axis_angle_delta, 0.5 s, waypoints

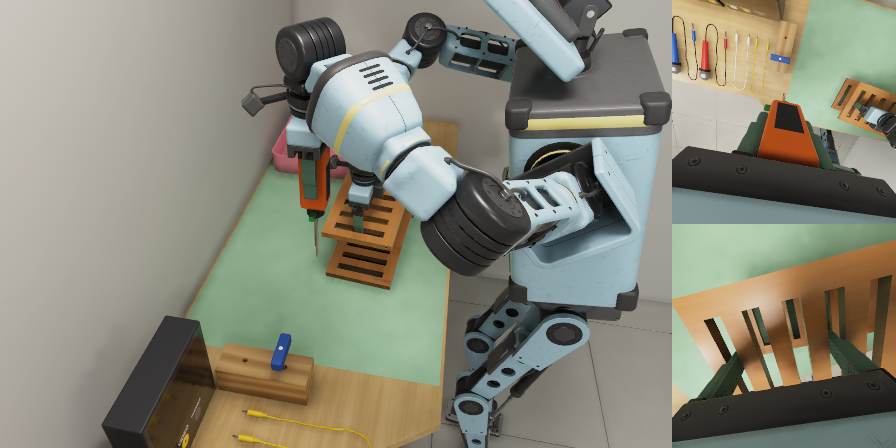R 403 39 180, 0 -16 -99, 0 -99 16, 102. L 399 398 515, -1 2 -100, 10 -99 -2, 42. Base. Camera 163 1034 992, 23 -73 -64, -95 -30 0

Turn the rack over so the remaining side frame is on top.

right position: -0.1 0.2 0.5; rotation: -0.94 -0.34 0.01 0.2; gripper: 11.0
left position: 0.0 0.0 0.1; gripper: 3.2
base: 0.0 0.0 0.0
